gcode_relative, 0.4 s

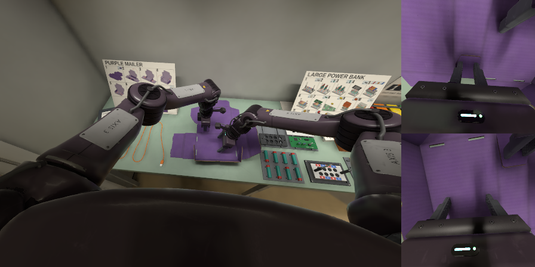R 477 -66 17, 0 36 -93, 100 1 0, 80. L 575 25 31, 0 1 -100, -100 -7 0, 24. Base. Head 6 58. Camera 122 7 695, 52 5 -85, 10 -100 0

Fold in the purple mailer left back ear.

T1 G91 G1 X-0.5 Y0.1 Z0.3 A0.0 B0.0 C0.0 S79.8
T2 G91 G1 X-0.7 Y-0.8 Z-9.0
